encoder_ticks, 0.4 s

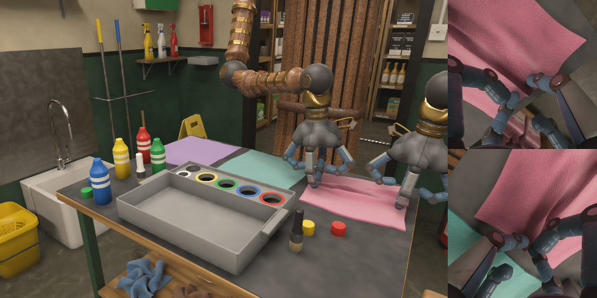R joints 9 19 -72 95 21 -95 66, 428 179 21, 1 12 -99, 100 0 1, 1, tips 0 1 171, 34 0 132, 1 22 181, -34 0 132. L joints 97 59 -125 114 52 -71 31, 425 392 23, 3 -12 -99, -100 1 -3, 24, tips 0 24 182, 35 0 132, 0 -20 179, -34 0 132. Torso joints 503. Base. Camera 1231 398 428, -77 -52 -37, -56 83 0
2149,2263,1234,3134,2284,973,2795,1,0,1,171,34,0,132,1,22,181,-34,0,132,3147,2722,626,3347,2637,1239,2401,24,0,24,182,35,0,132,0,-20,179,-34,0,132,503,0,0,2048

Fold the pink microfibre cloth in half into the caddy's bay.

2149,2263,1234,3133,2287,972,2795,0,0,4,170,34,0,133,0,11,176,-34,0,133,3157,2719,620,3350,2622,1253,2400,17,0,17,179,35,0,132,0,-19,179,-34,0,133,502,0,0,2048
